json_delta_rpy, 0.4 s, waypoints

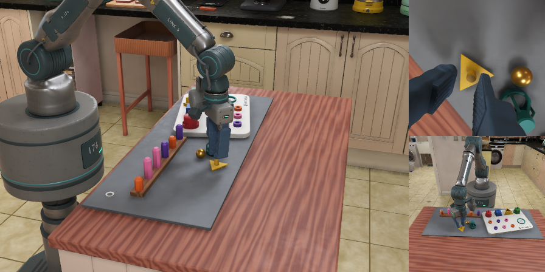R 615 -173 58, 0 0 -100, -60 80 0, 25. Base. Camera 858 -1307 669, -21 87 -44, 97 23 0

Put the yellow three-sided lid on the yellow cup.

{"arm": {"position": {"x": 0.4, "y": 2.4, "z": -27.2}}, "base": {"forward": 0.1, "left": -0.1, "turn_left": 0.0}}
